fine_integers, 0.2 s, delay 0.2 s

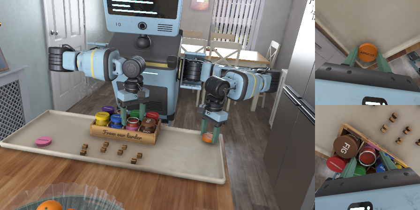R 444 45 984, 0 1 -100, 72 -70 -1, 68. L 385 345 929, 0 0 -100, -74 -67 0, 53. Base. Camera 1264 258 1409, -91 -14 -39, -18 98 7
44394,4506,98396,-28856,-12230,-11,6780,38454,34460,92856,-28736,12662,91,5275,0,0,0

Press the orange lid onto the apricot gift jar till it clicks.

46861,-1181,102039,-29468,-10737,-34,6781,38360,28625,98040,-28727,12653,74,4181,2,0,1
